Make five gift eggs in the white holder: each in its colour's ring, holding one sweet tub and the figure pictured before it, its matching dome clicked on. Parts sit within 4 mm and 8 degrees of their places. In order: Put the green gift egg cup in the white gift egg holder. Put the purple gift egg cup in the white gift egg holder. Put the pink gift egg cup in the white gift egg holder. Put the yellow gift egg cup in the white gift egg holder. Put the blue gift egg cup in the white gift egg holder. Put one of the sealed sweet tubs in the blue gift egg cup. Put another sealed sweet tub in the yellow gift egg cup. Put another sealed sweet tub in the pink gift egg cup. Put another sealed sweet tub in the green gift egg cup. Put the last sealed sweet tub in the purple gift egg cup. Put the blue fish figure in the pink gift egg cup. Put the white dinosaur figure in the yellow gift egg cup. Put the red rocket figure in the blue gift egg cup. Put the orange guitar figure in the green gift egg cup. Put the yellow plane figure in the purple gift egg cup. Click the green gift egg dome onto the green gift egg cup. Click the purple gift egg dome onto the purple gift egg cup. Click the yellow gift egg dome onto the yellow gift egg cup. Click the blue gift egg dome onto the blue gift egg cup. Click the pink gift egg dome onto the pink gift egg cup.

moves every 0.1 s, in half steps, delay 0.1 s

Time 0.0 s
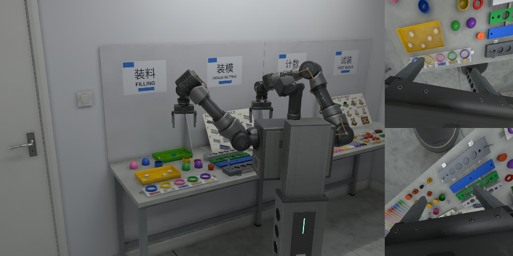C516 R604642760500600500400500492110e660558716 L489639726500600500600500508110e496565663

hold
R500496500 L500496500
R500488500e500488500 L500486500e500488500
R500474500e500474500 L500474500e500474500
R500460500e500460500 L502460500e500460500
R502450499e500454498 L502450499e502452500
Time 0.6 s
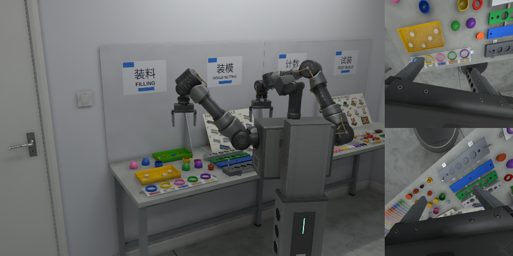C516 R604638760500600500400500492110e660554716 L489636727500600500600500508110e496561663

R502444499e501450496 L500442498e506448499
R502446500e501452496 L500446500e504450499
R500450500e500454498 L500452500e502454500
R500456500e500456502 L500458500e498456500
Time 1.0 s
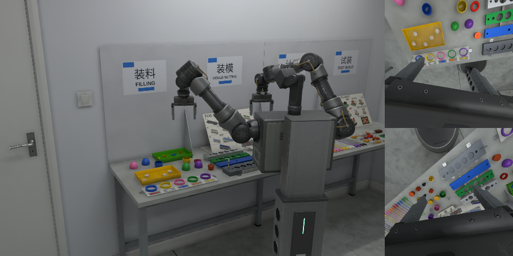C516 R605628760500600500400500492110e660544715 L489625726500600500600500508110e497551663

R500458500e500456502 L500458500e498456500
R500456500e500454500 L500454500e498454500
R500454500e500454500 L502454500e500454500
R500454498e500454500 L502454499e500454500
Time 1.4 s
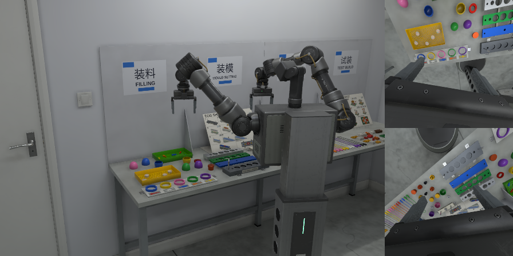C516 R604619760500600500400500492110e660535716 L488616727500600500600500508110e497542663

R500454498e500454500 L502452499e500454500
R502454500e500454500 L500454500e500454500
R502456500e500454500 L500456500e500456500
R500456500e500456500 L500456500e500456500
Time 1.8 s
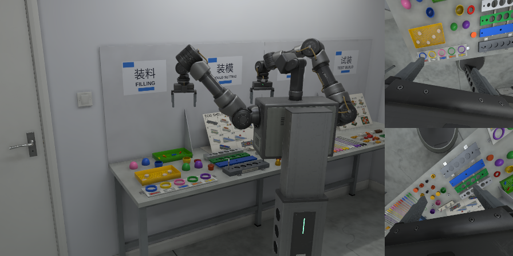C516 R604610760500600500400500492110e660526716 L489607726500600500600500508110e497533663

R500456500e500456500 L500456500e500456500
R500458500e500456502 L500458500e498458500
R500468500e501458506 L500468500e492462500
R500482500e501472506 L500480500e492476500
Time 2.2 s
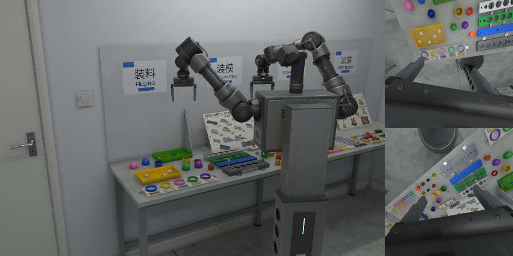C516 R604601760500600500400500492110e660517716 L489599726500600500600500508110e497524663

L500492500
hold
hold
hold
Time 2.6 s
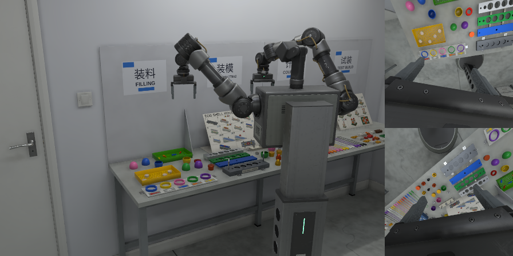C516 R604600760500600500400500492110e659516717 L488598726500600500600500508110e496523663

R502498499
R502498499500500500460
R502492500500500500460
R501488504500502500460
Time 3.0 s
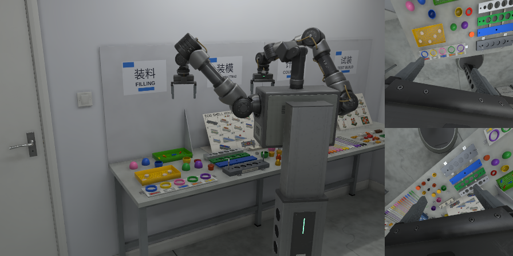C516 R605600760500600500400500492110e660516716 L489597726500600500600500508110e496523663

R507508516500510500461
R512542526500520500500
R520576538500530500500
R522596546500536500500 L501500502
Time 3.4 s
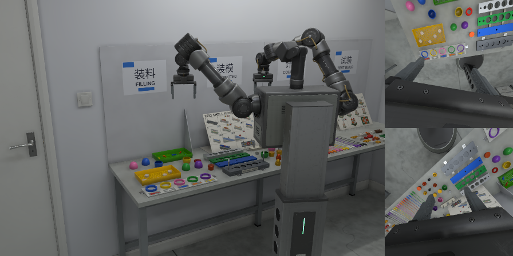C516 R606604763500600500400500501066e660519721 L488597726500600500600500508110e496523663

R521606548500540500500e506558578
R520610546500540500500e512572587
R520610544500540500500e517580586
R522610544502540500500e517588584
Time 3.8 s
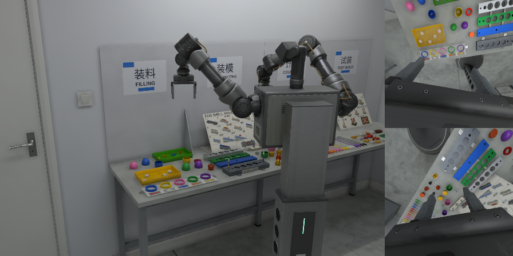C516 R610625773500600499404500527066e661532738 L489597727500600500600500508110e496523663

R522610544502542500500e513590575
R522610544502542500500e514596569
R520610544500540500500e510598560
R519610543500540500500e511606556
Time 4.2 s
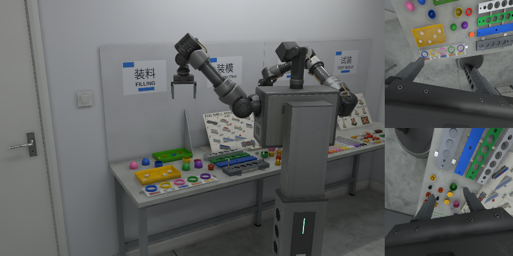C516 R614647782500600500415500553066e664551752 L489597726500600500600500508110e496523663

R519610541500540500500e507606547
R519610541502540500500e507610541
R521612542502540500500e505608532
R519610541502540500500e501606523
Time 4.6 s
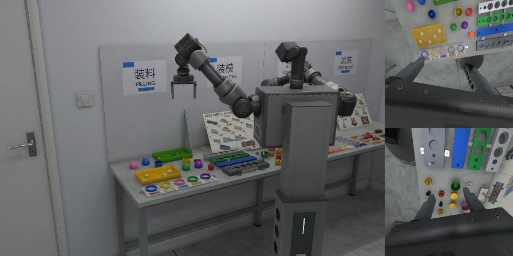C516 R618669790500600499433500574066e665573760 L489597727500600500600500508110e496523663

R519612541502540500500e496614516
R517610539502540500500e492612508
R516602535500536500500e484604500
R512588529500530500500e478592491
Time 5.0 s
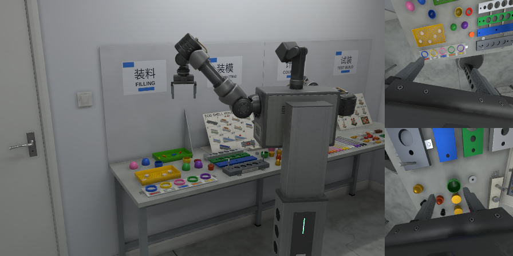C516 R622691798500600500456500590066e663595762 L489597727500600500600500508110e496523663

R508562518502522500500e485570494
R505538512502516500500
R501518504
hold
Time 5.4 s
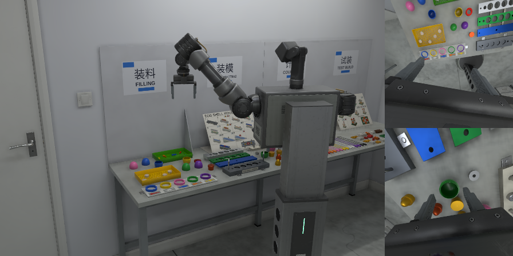C516 R623703801500600499470500595066e661605760 L489597727500600500600500508110e496523663

hold
hold
hold
R500510502
R500520502
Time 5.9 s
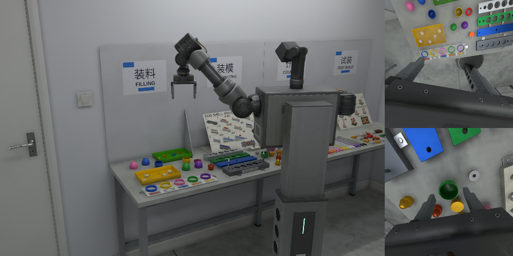C516 R623703802500600500470500595066e660605760 L489597726500600500600500508110e496523663

R500532500
R500536500
R500530500
R498518500
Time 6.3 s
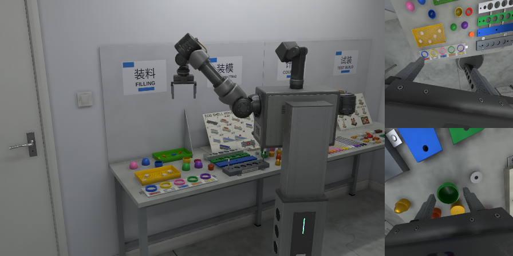C516 R623709802500600500470500595066e658611758 L489597726500600500600500508110e496523663

R500508500
hold
hold
hold
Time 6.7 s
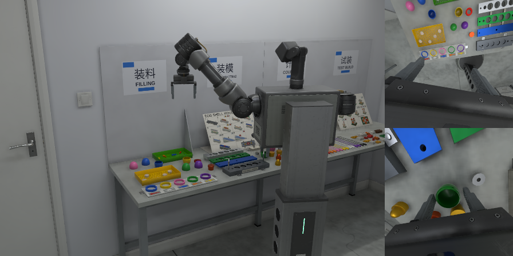C516 R623711802500600500469500595066e657612758 L489597726500600500600500508110e496523663

R500500500500500498485
hold
R500500500500500500500
R500498500
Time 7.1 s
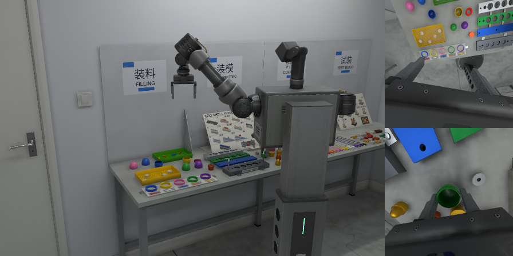C516 R623711802500600500470500595053e656612758 L489597726500600500600500508110e496523663

R500496500
R500486500
R502472500
R500456500
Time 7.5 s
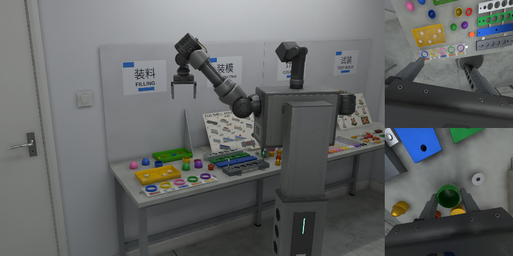C516 R623709802500600500470500595052e658610759 L489597727500600500600500508110e496523663

R499444496500502500500
R496444481500510500500
R494448466500520500500
R490446446500530500500
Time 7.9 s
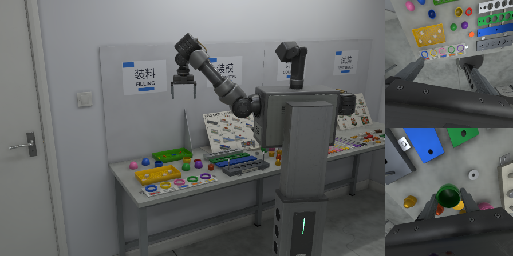C516 R622698798500600500476500597052e664601762 L489597726500600500600500508110e496523663

R487438433500538500500
R485434423498540500500
R484432420498542500500e527454506
R484436420500542500500e518444502
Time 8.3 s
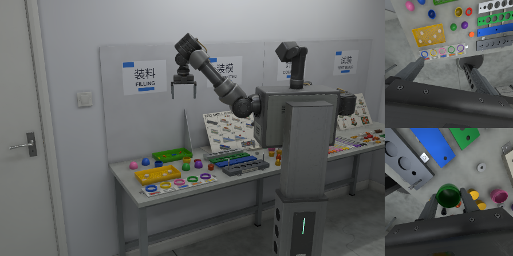C516 R619686785500600500502500600052e671592764 L489597726500600500600500508110e496523663

R484438420500540500500e507436497
R485444423498538500500e499438494
R486448429498536500500e492442492
R489468442498528500500e491464494
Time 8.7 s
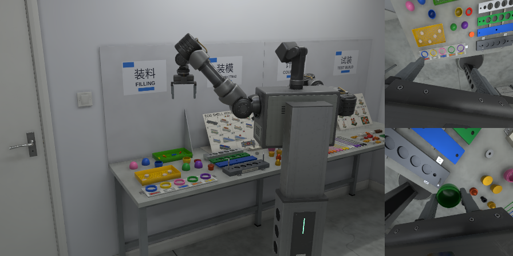C516 R617674770500600501528499596052e672580763 L489597726500600500600500508110e496524663

R491490459498520500500e492490498
R495526476e490516500
R499550494e489532502
R502552500e493536503
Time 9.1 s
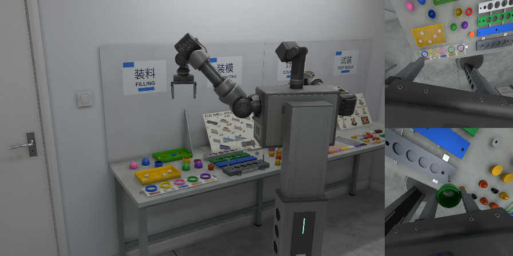C516 R615677764500600500536499593052e670582763 L489598726500600500600500508110e496524663

R502536500
R500518498
hold
R500500500
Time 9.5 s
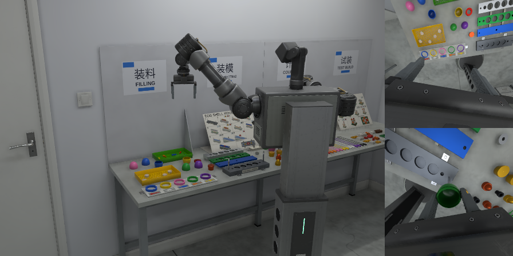C516 R616682764500600500536500593052e670585763 L489597726500600500600500508110e496524663

hold
hold
R500500500
hold
B502500506
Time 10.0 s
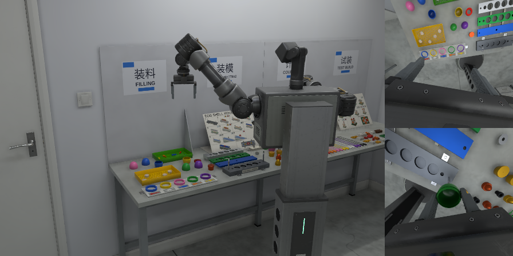C516 R615682764500600500536500593052e670585763 L489597727500600500600500508110e496524663

B504500516
B507500528
L496502499 B510500538
R496500499 B513501548
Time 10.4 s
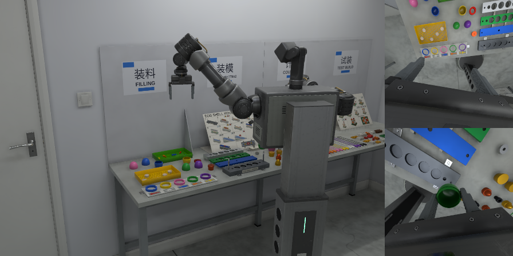C516 R607682766500600500529500596052e661585769 L483597719500600500599500515110e495524656

B515501557
L499500498 B517501565
B519501571
R498500500 B520501575
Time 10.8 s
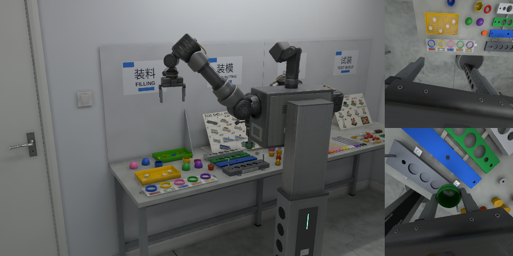C516 R584682767500600500511500599052e636585780 L471597698500600500594500534110e495524639

B521502579
B521502579
B521502579
B520502576
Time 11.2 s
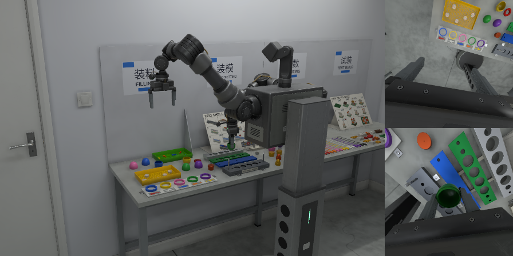C516 R554682763500600500487500599052e603585787 L462598668500600500583500555110e499524616

L502498499 B519502573
B518501566
B517501561
B514501553
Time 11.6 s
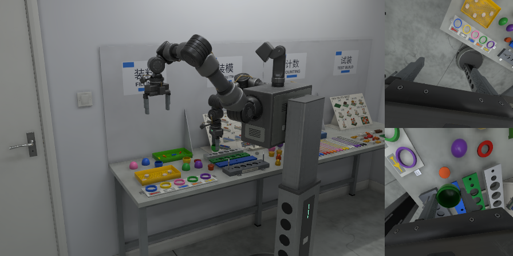C516 R531682753500600500467500595052e573585787 L459597642500600500571500571110e507524599

L501500502 B512501546
R502498500 B509501535
R504498501 L501498502 B506501523
B503500511
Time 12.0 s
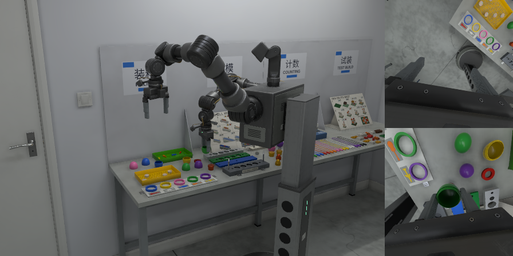C516 R520682746500600501457500590052e558585785 L460598628500600500562500578110e512524590

R503500503 L503498505 B501500508
L503498505 B500500518
B500500534
L500500492 B500500550
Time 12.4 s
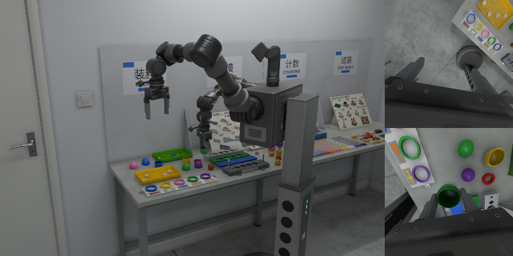C516 R516682742500600500452500588052e552585782 L463597622500600500558500581110e516524586

R497498493 B500500561
B500500568
B500500568
L503498503 B500501565
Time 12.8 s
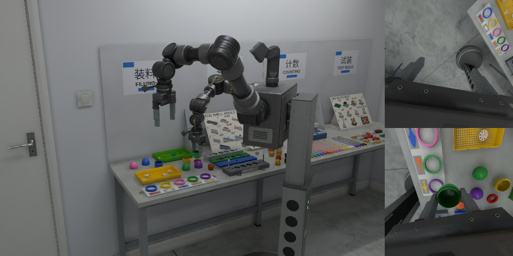C516 R505682722500600501436500577052e532585769 L476598592500600500541500591110e535524569

B500501558
B499501547
B499501532
R501500502 L500500502 B500501515
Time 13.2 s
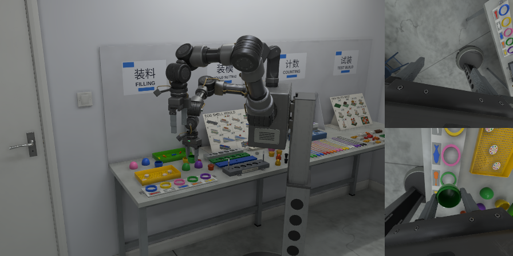C516 R499682706500600501426500567052e520585756 L490598574500600500528500596110e552524559

L498498508
L496498509
hold
hold
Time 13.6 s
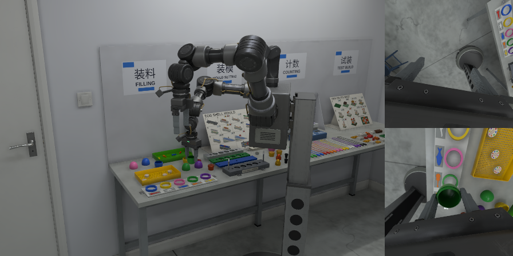C516 R499682706500600500426500567052e519585756 L490597574500600500527500596110e552524559

R502498499
hold
hold
hold
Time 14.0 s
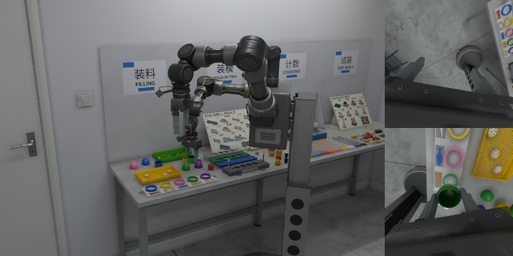C516 R499682706500600500425500567052e519585756 L490597574500600500527500596110e552524559

hold
R500500500
hold
R502510500
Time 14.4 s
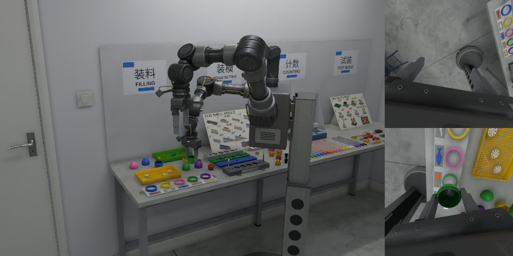C516 R499682706500600500426500567052e519585756 L490597574500600500527500596110e552524559

R503522503
R506544510
R507564516
R507576516
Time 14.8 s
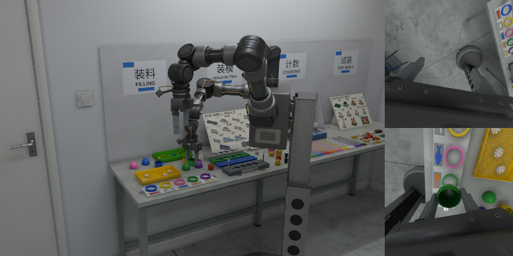C516 R500690707500600500425500567052e519591757 L490597574500600500527500596110e552524559

R504574509
R503566505
R500558500
R500546500
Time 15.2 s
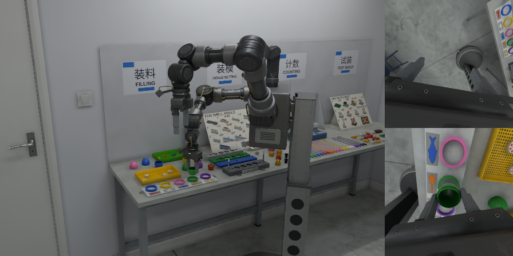C516 R500703709500600500425500567052e519601756 L490597574500600500527500596110e552524559

R500536500
R500524500
R502516500
R500508500
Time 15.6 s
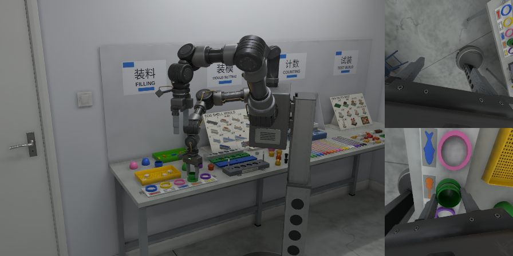C516 R501709709500600500425500567052e519605755 L490597574500600500527500596110e552524559

R500502500
hold
hold
R500500500500500500514
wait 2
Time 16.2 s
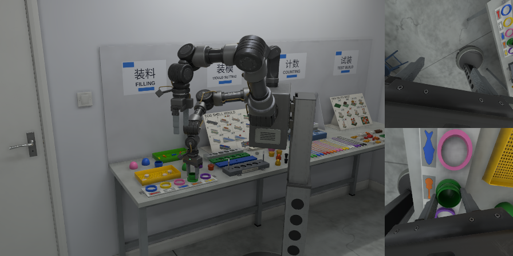C516 R501709708500600500425500567052e519605755 L490597574500600500527500596110e552524559

hold
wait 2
R500496500
R500482500
R501468502
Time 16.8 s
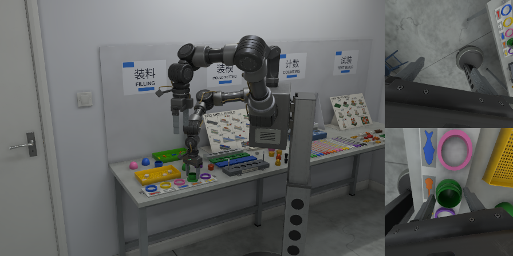C516 R500709708500600500425500567067e519605755 L490597574500600500527500596110e552524559

R504460509500502500500
R513460524500504500500
R527466552500510500500
R541474578500514500500
